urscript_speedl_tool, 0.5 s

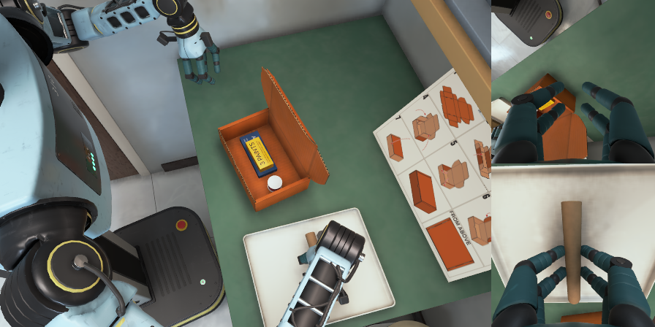R 138 860 145, 0 100 1, -97 0 -23, 17, tips 19 -17 130, 19 16 131, -19 17 131, -19 -16 130. L -129 745 612, 22 96 -16, 29 9 95, 24, tips 19 20 131, 19 -20 131, -19 -20 131, -19 20 131. Base. Camera 901, -4 90 43, 100 4 0

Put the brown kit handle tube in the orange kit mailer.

speedl(in_tool([-0.147, 0.050, -0.107, 0.00, 0.01, -0.05]), a=5) # right
rq_move(250) # right
set_thumb([0.000, 0.000, 0.000]) # right
set_index([0.000, 0.000, 0.000]) # right
set_middle([0.000, 0.000, 0.000]) # right
set_ring([0.000, 0.000, 0.000]) # right
speedl(in_tool([0.000, 0.000, 0.000, 0.00, 0.00, 0.00]), a=5) # left
rq_move(199) # left
set_thumb([0.000, 0.000, 0.000]) # left
set_index([0.000, 0.000, 0.000]) # left
set_middle([0.000, 0.000, 0.000]) # left
set_ring([0.000, 0.000, 0.000]) # left
set_base([0.000, 0.000, 0.000])
